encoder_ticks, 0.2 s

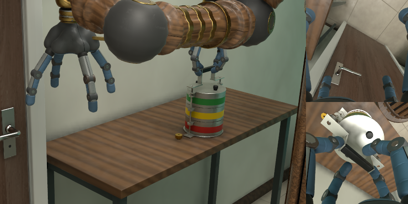R joints 60 101 -95 137 94 -79 -11, 479 -217 243, 0 -1 -100, 4 100 -1, 80, tips 0 -48 179, 28 0 172, 0 51 178, -29 0 172. L joints 100 93 -79 132 100 -96 16, 414 501 322, 0 0 -100, -96 29 0, 195, tips 0 110 179, 110 0 179, 0 -110 179, -110 0 179. Torso joints 406. Camera -506 1327 711, 59 -74 -32, -77 -63 4
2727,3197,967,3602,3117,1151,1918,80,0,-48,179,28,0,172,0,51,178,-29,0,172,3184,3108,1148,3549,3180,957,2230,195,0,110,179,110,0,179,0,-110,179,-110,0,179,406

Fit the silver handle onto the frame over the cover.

2727,3194,961,3605,3109,1153,1922,65,0,-31,173,28,0,171,0,26,170,-28,0,171,3184,3109,1148,3549,3180,957,2231,195,0,110,179,110,0,179,0,-110,179,-110,0,179,406
